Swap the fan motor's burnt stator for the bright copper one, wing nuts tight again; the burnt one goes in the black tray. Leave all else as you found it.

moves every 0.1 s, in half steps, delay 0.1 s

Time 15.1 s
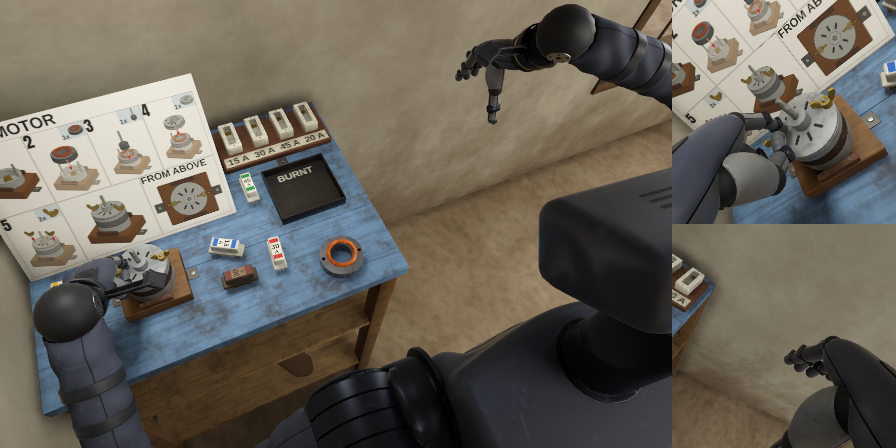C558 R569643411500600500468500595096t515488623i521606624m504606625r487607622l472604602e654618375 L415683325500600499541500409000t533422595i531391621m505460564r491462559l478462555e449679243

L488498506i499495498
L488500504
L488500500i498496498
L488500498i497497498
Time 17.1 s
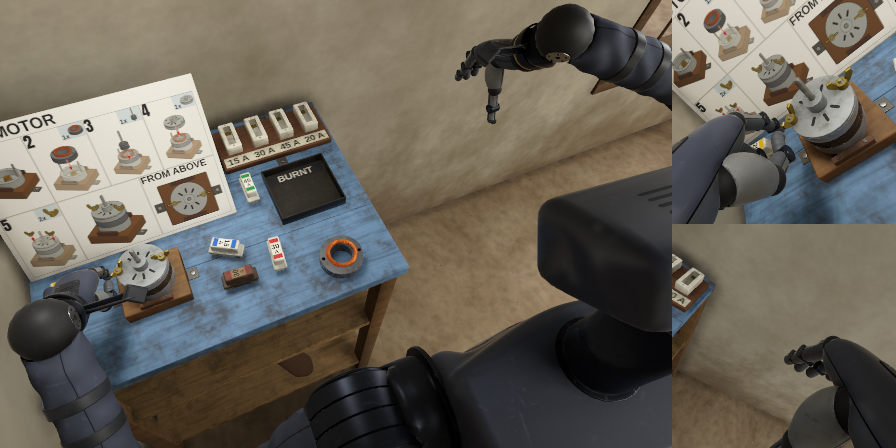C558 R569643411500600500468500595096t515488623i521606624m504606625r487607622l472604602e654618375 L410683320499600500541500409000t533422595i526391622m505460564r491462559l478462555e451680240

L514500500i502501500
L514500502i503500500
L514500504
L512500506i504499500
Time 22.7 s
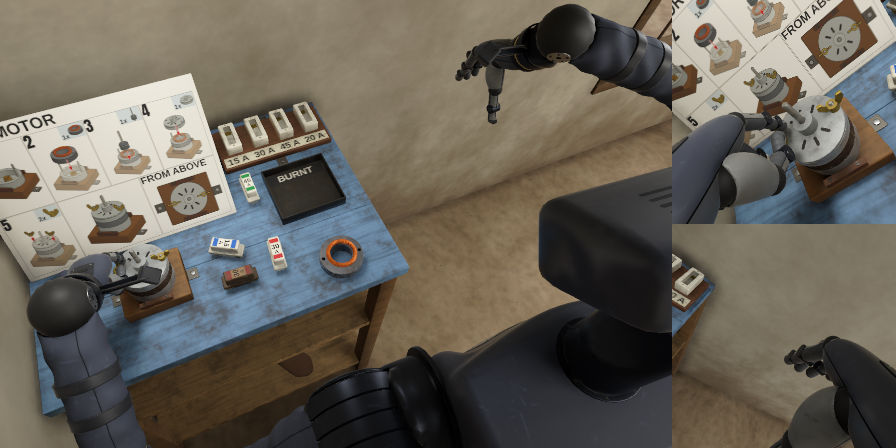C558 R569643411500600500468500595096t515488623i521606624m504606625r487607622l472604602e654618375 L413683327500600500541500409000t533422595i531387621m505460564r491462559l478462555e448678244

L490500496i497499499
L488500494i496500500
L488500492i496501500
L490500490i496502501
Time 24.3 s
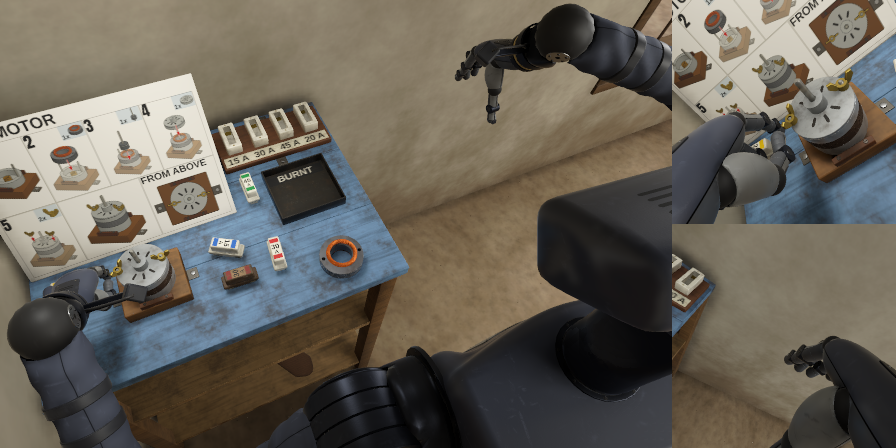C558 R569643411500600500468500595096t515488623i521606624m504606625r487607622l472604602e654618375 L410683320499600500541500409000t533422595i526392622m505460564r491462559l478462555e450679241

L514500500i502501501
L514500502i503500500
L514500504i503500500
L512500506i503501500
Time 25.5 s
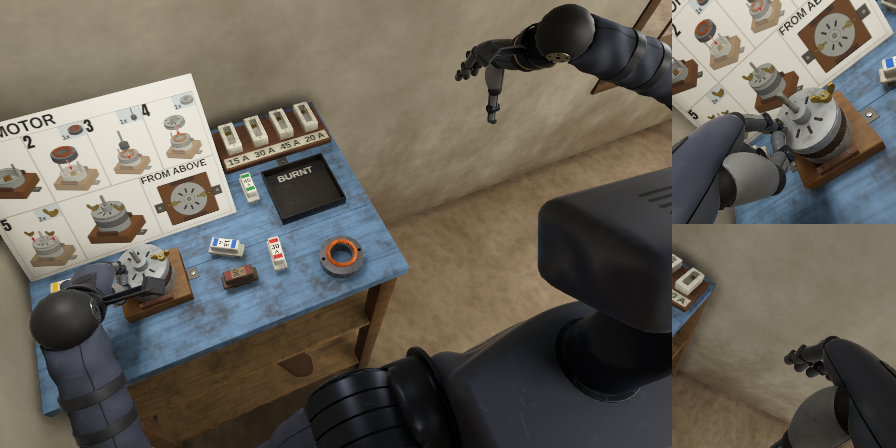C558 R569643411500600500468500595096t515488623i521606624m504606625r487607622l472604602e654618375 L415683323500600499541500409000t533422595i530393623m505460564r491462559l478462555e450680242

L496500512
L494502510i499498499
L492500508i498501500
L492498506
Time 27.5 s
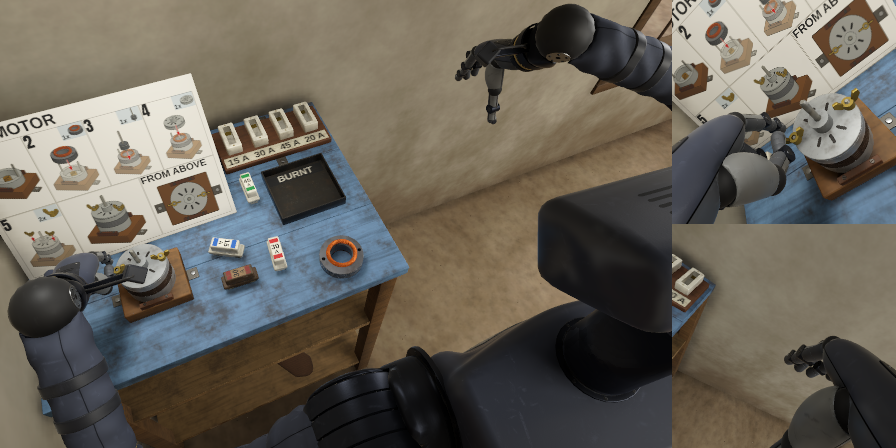C558 R569643411500600500468500595096t515488623i521606624m504606625r487607622l472604602e654618375 L409679326500600500541500409000t533422595i529390622m505460564r491462559l478462555e446675245

L562448504
L588482506
L588514508e512516492
L572536506
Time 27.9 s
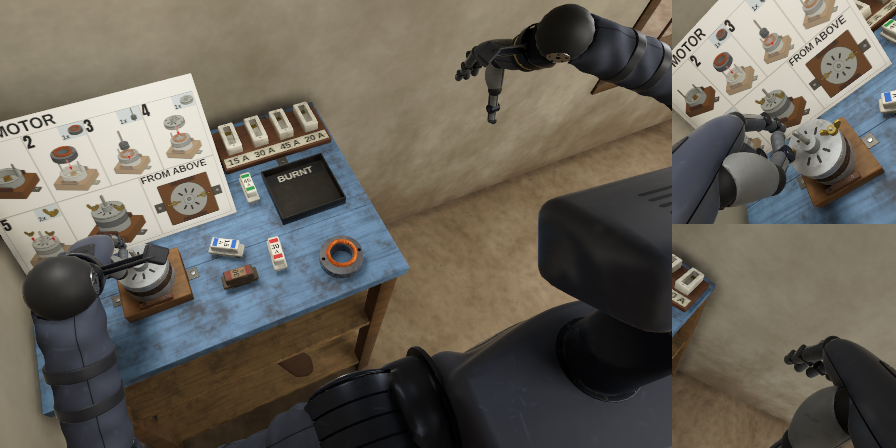C558 R569643411500600500468500595096t515488623i521606624m504606625r487607622l472604602e654618375 L422669327499600500541500409000t533422595i528390622m505460564r491462559l478462555e443672246

L542554504
L516562502
L502552500
L500536500
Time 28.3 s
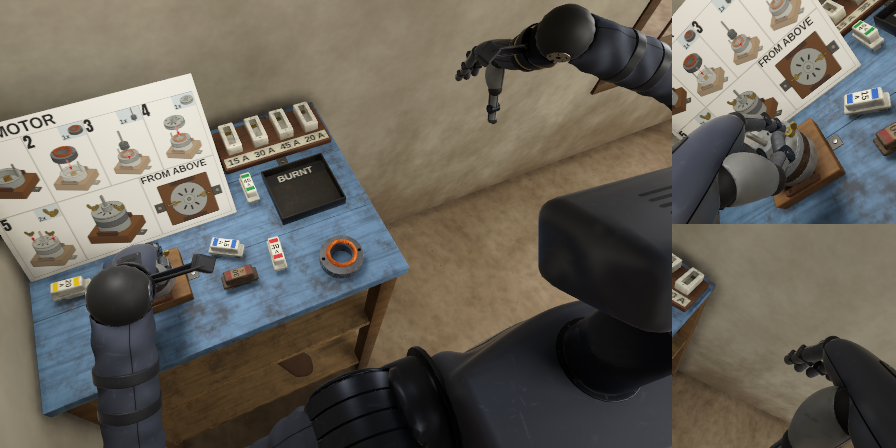C558 R569643411500600500468500595096t515488623i521606624m504606625r487607622l472604602e654618375 L432679328499600500541500409000t533422595i528390622m505460564r491462559l478462555e449678243

L500518500
hold
hold
hold
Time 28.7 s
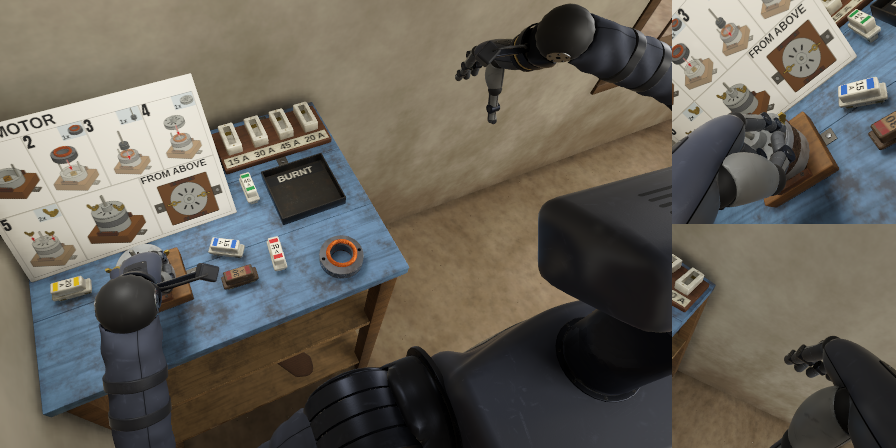C558 R569643411500600500468500595096t515488623i521606624m504606625r487607622l472604602e654618375 L432684328500600500541500409000t533422595i528390622m505460564r491462559l478462555e451681242

L502500504
L504500508
L506498510
L504498510i500499499
L502500512
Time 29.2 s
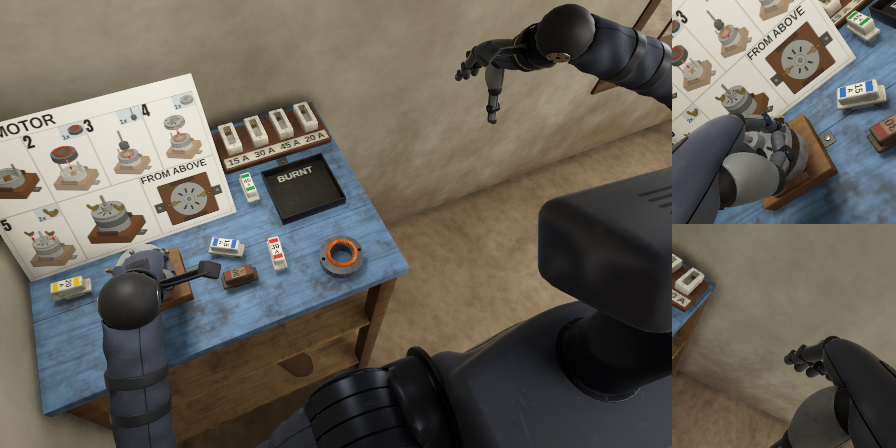C558 R569643411500600500468500595096t515488623i521606624m504606625r487607622l472604602e654618375 L432684330500600500541500409000t533422595i528390622m505460564r491462559l478462555e450680242

L500500512i501500500
L498500512
L498500514
L496502512i501496498
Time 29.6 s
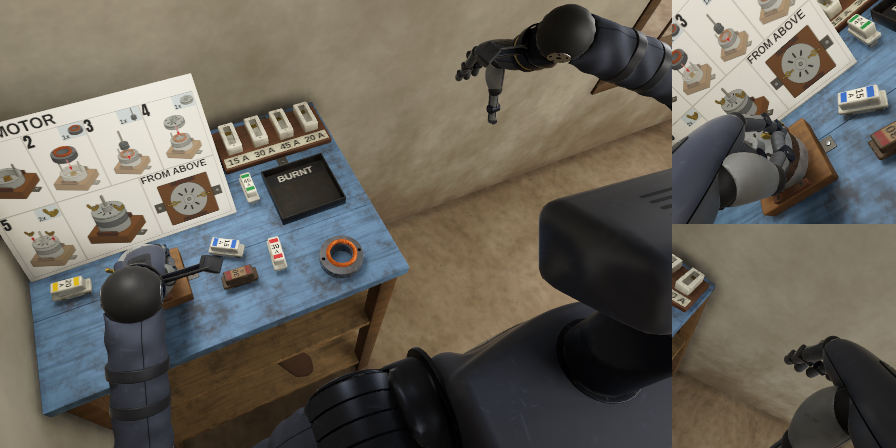C558 R569643410500600500468500595096t515488623i521606624m504606625r487607622l472604602e654618375 L432683332499600500541500409000t533422595i528394623m505460564r491462559l478462555e449680244

L492502512i502496498
L490504512i502494498
L490504510i502491497
L488504506i501489497
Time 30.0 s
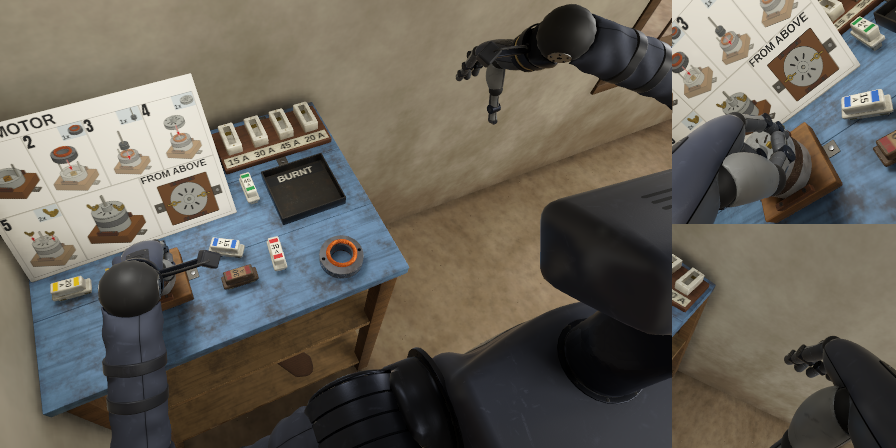C558 R569643410500600500468500595096t515488623i521606624m504606625r487607622l472604602e654618375 L431683334499600500541501409000t533422595i528399624m505460564r491462559l478462555e448679245

L486504504i501488496
L484502502i499489496
L484500498i498490496
L486500494
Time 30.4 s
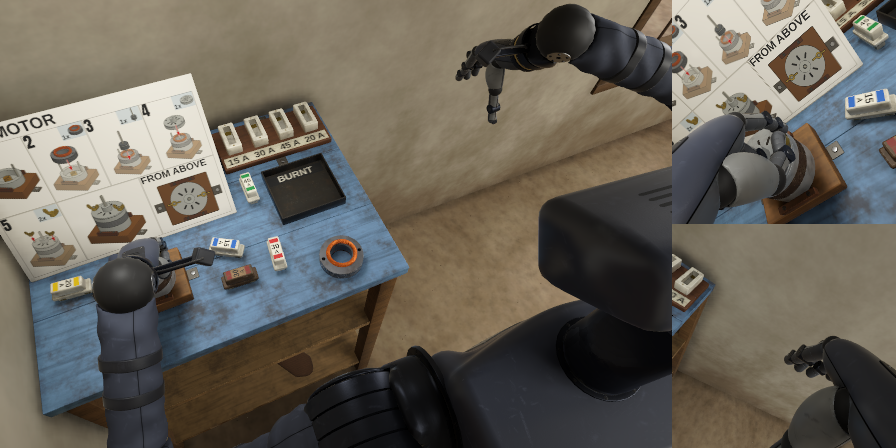C558 R569643411500600500468500595096t515488623i521606624m504606625r487607622l472604602e654618375 L429684335500600500540500409000t533422595i531390621m505460564r491462559l478462555e448678246

L488500492
L490500492i497497499
L490500490
L492500488i496500500
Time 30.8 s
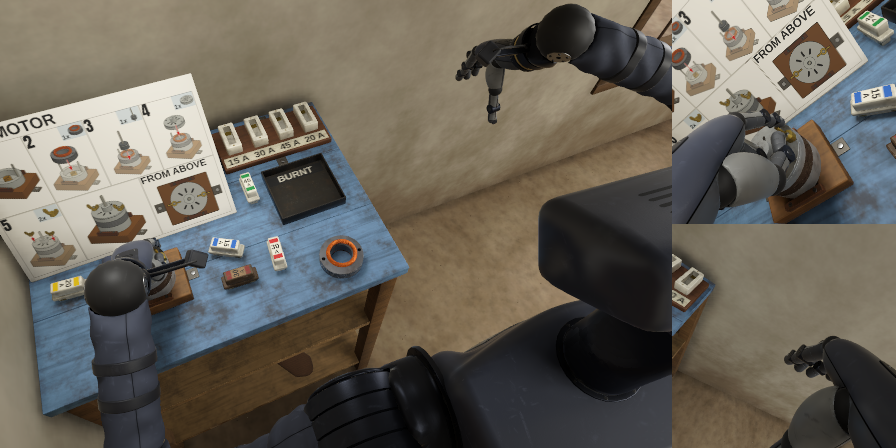C558 R569643411500600500468500595096t515488623i521606624m504606625r487607622l472604602e654618375 L427684333499600500541500409000t533422595i531382618m505460564r491462559l478462555e448678245

L496500488i496503501
L498500488i497504502
L498500486i498503501
L500500486i498505502
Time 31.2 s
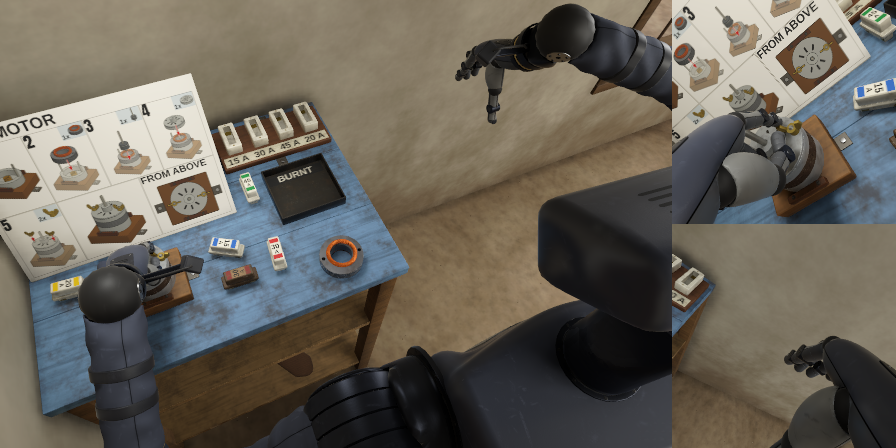C558 R569643411500600500468500595096t515488623i521606624m504606625r487607622l472604602e654618375 L426684331499600500541500409000t533422595i529381617m505460564r491462559l478462555e449679244

L502500488i498506503
L506500488i498509503
L506500488i499509503
L508502490i500509503
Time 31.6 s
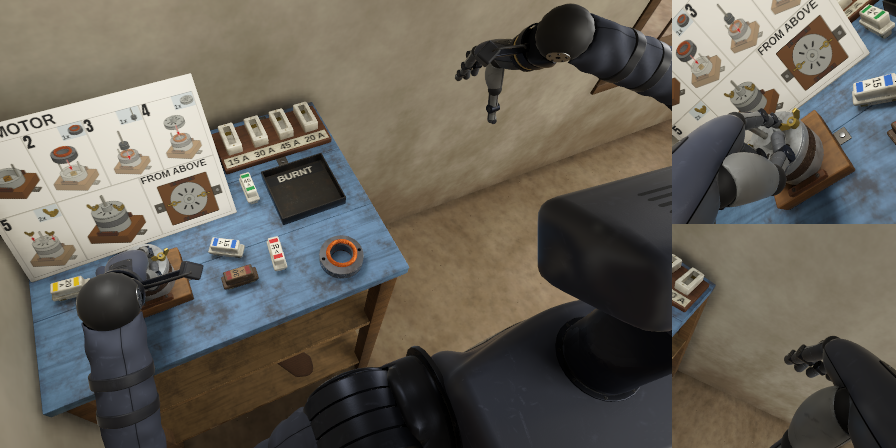C558 R569643411500600500468500595096t515488623i521606624m504606625r487607622l472604602e654618375 L426683329499600500541500409000t533422595i528383618m505460564r491462559l478462555e450680242

L512500494i501507503
L514500496i501507503
L514500498i501507503
L512500500i501508503
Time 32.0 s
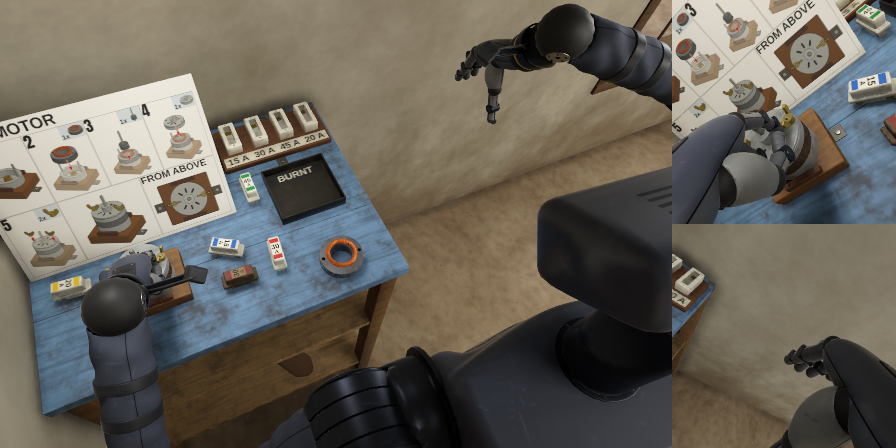C558 R569643411500600500468500595096t515488623i521606624m504606625r487607622l472604602e654618375 L428683327499600500542500409000t533422595i527390621m505460564r491462559l478462555e451681241

L512500502i502505502
L512500506
L512500508i502502501
L510500508i503501501
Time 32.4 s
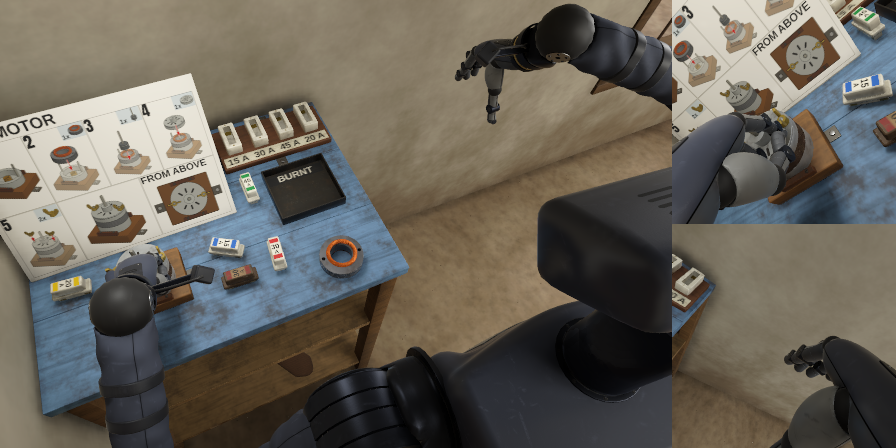C558 R569643411500600500468500595096t515488623i521606624m504606625r487607622l472604602e654618375 L431684328499600500542500409000t533422595i527396623m505460564r491462559l478462555e451681241

L508500510
L506498510i503500500
L504498512i502494498
L502498512i501492497
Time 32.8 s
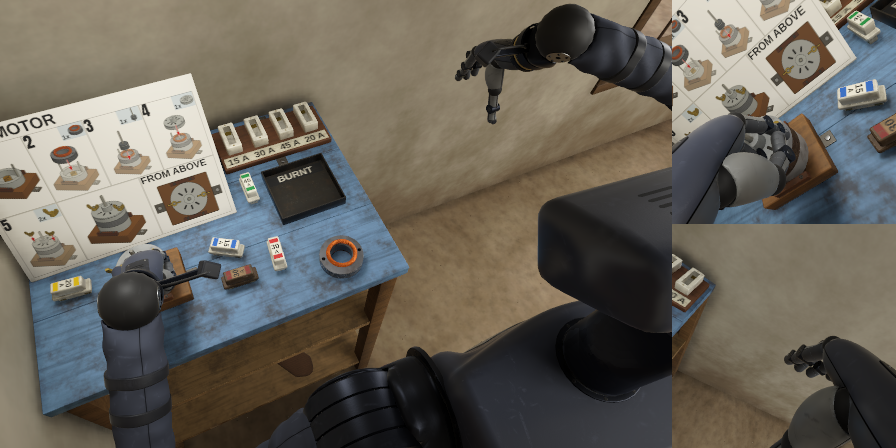C558 R569643411500600500468500595096t515488623i521606624m504606625r487607622l472604602e654618375 L432684329500600499541500409000t533422595i529400625m505460564r491462559l478462555e450680242

L500500512i501490496
L496500514i500490496
L494498514i499490496
L494498512
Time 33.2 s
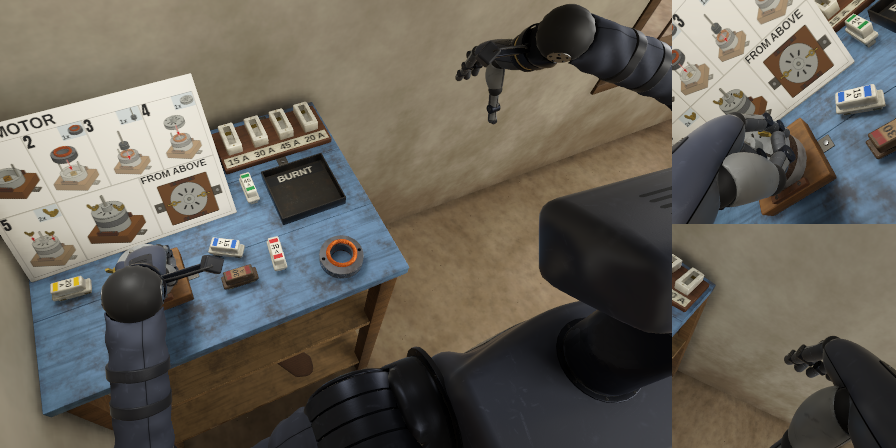C558 R569643411500600500468500595096t515488623i521606624m504606625r487607622l472604602e654618375 L433684332500600499541499409000t533422595i530396623m505460564r491462559l478462555e449680244

L492498510i499492497
L488498508
L488498508i499493498
L488498508i499494498
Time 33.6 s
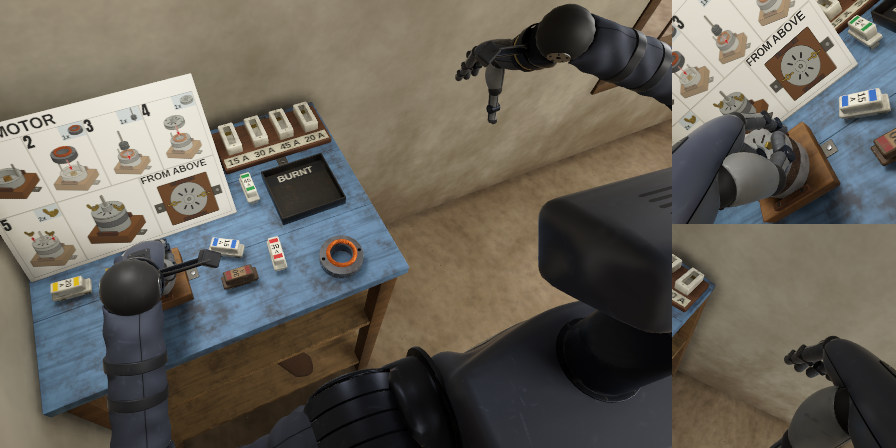C558 R569643411500600500468500595096t515488623i521606624m504606625r487607622l472604602e654618375 L432684334500600499541499409000t533422595i529392621m505460564r491462559l478462555e448679245

L486498504i498494498
L484500498i498494498
L486500496
L486500496i498497499
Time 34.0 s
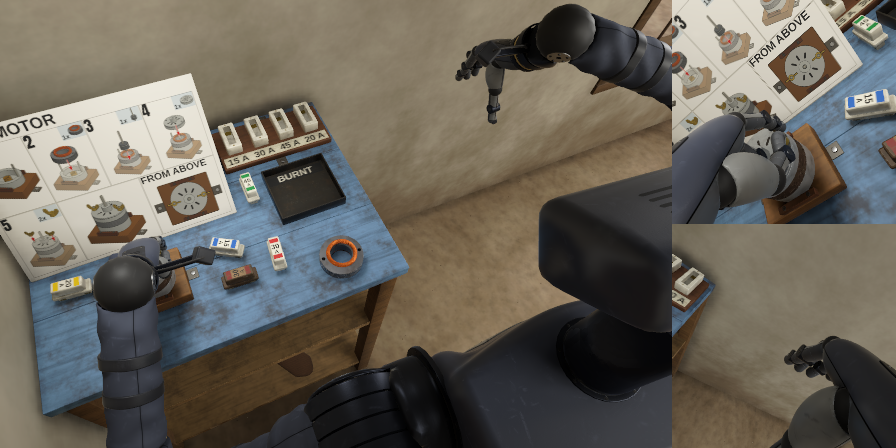C558 R569643411500600500468500595096t515488623i521606624m504606625r487607622l472604602e654618375 L429683335500600499540500409000t533422595i530388620m505460564r491462559l478462555e447678246

L486500494
L488500490i497500500
L490500488i497501500
L490500488i497503501
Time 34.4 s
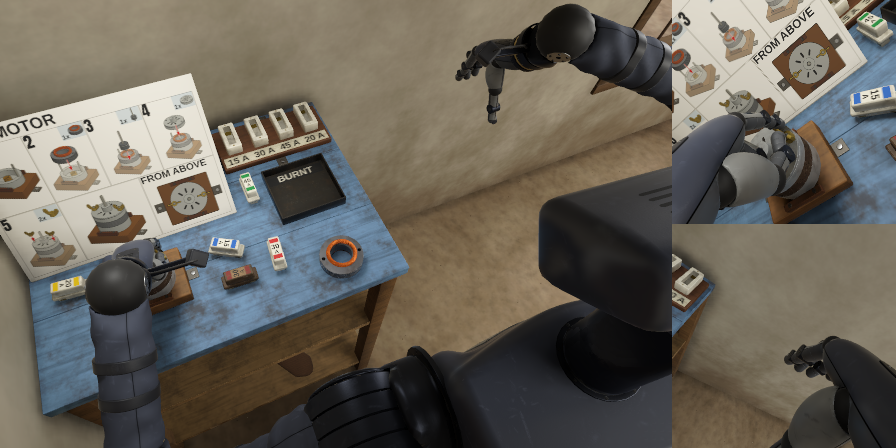C558 R569643411500600500468500595096t515488623i521606624m504606625r487607622l472604602e654618375 L427683334499600500540500409000t533422595i530385619m505460564r491462559l478462555e448678245

L492500488i497503501
L494500486
L496500486i497503501
L498500486
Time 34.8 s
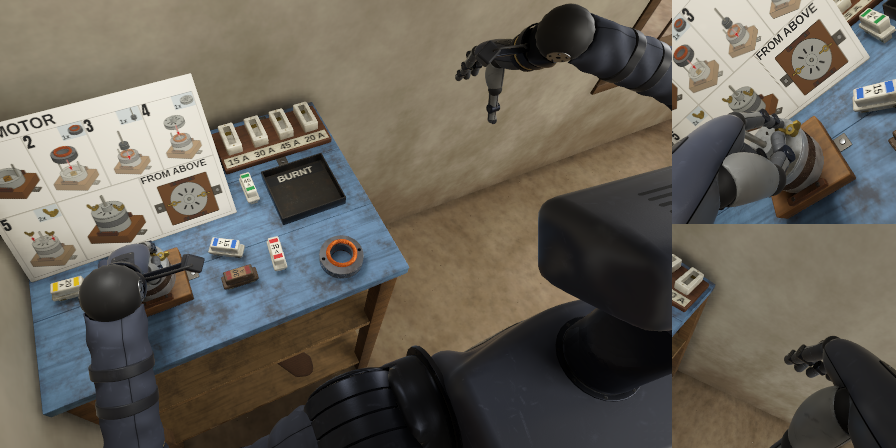C558 R569643411500600500468500595096t515488623i521606624m504606625r487607622l472604602e654618375 L426683332499600500541500409000t533422595i529385619m505460564r491462559l478462555e449679244

L500500486i498504502
L504500486i498505502
L506500486i499506503
L508500486i499507503
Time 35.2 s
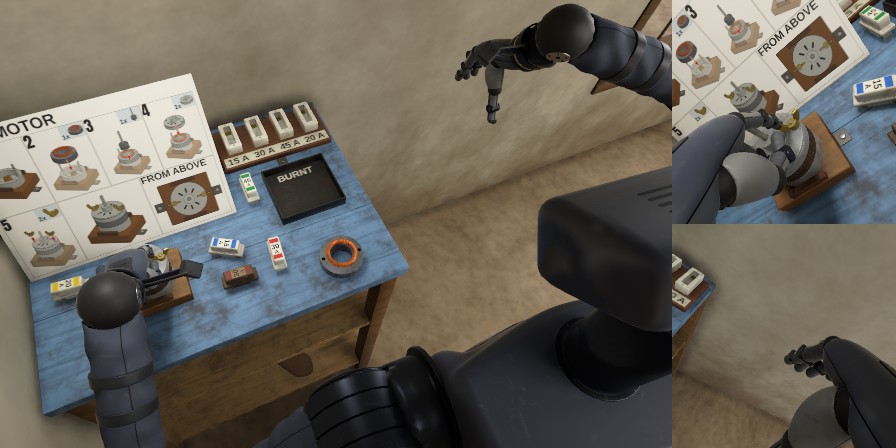C558 R569643411500600500468500595096t515488623i521606624m504606625r487607622l472604602e654618375 L426683329499600500541500409000t533422595i528384619m505460564r491462559l478462555e450680242

L510500490i500508503
L512502494i501509504
L512500498i501509503
L512500498i502507503
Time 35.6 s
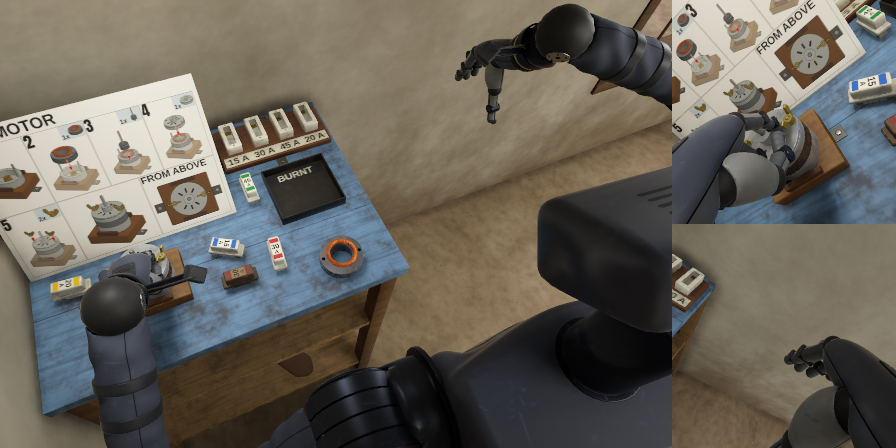C558 R569643411500600500468500595096t515488623i521606624m504606625r487607622l472604602e654618375 L428683327499600500542500409000t533422595i526389621m505460564r491462559l478462555e451680241

L512500500
L512500504i503502501
L512500508i503500500
L512500510i503499499
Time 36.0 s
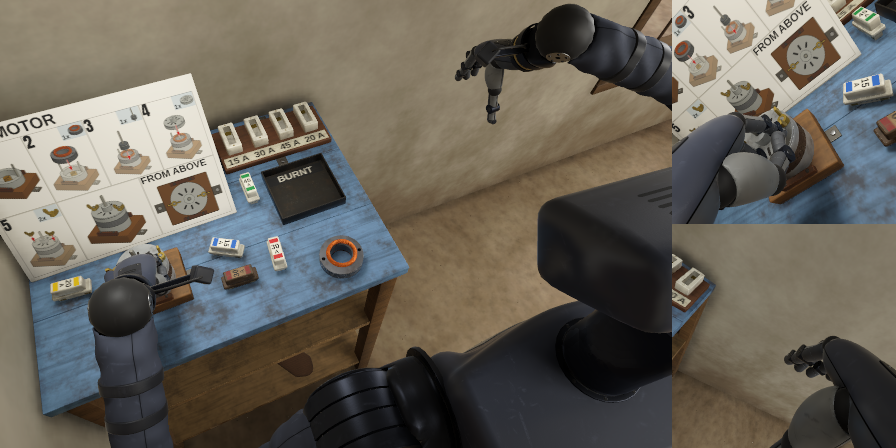C558 R569643411500600500468500595096t515488623i521606624m504606625r487607622l472604602e654618375 L430683327499600500542500409000t533422595i527396624m505460564r491462559l478462555e451681241

L510500510i503498499
L506500510i503497499
L504500512i503498499
L504498512
